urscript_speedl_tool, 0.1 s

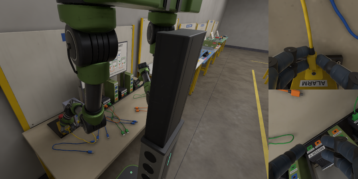R 63 599 1098, -38 91 18, -85 -26 -46, 23, tips 0 -21 146, 12 20 147, -12 19 146. L -452 786 701, -10 99 12, -71 2 -70, 8, tips 0 12 145, 12 -14 147, -12 -12 147. Base. Camera 843, 2 50 87, 100 -5 0

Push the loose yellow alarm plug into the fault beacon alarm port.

speedl(in_tool([0.000, 0.000, 0.000, 0.00, 0.00, 0.00]), a=5) # right
rq_move(209) # right
set_thumb([0.000, 0.000, 0.000]) # right
set_index([0.000, 0.000, 0.000]) # right
set_middle([0.000, 0.000, 0.000]) # right
speedl(in_tool([-0.026, 0.004, 0.004, 0.00, 0.00, 0.00]), a=5) # left
rq_move(255) # left
set_thumb([0.000, 0.000, 0.000]) # left
set_index([0.000, 0.000, 0.000]) # left
set_middle([0.000, 0.000, 0.000]) # left
set_base([0.000, 0.000, 0.00])
